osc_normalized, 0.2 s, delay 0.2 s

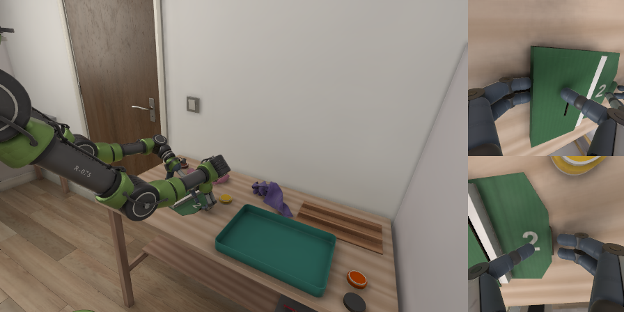R 653 -86 772, -1 7 -100, 10 -99 -7, 31, tips 0 -25 130, 12 24 131, -12 24 131. L 670 98 770, 4 -37 -93, 9 -93 37, 40, tips 0 29 130, 12 -28 130, -12 -28 130. Base. Camera 77 -766 1412, 68 61 -41, 68 -73 6

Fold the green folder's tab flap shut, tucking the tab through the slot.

[-0.010, 0.034, -0.007, 0.000, 0.000, 0.000, 0.37, 0.000, 0.000, 0.000, 0.000, 0.000, 0.000, 0.000, 0.000, 0.000, 0.000, 0.000, 0.000, 0.000, 0.000, 0.000, 0.42, 0.000, 0.000, 0.000, 0.000, 0.000, 0.000, 0.000, 0.000, 0.000, 0.000, 0.000, 0.000]
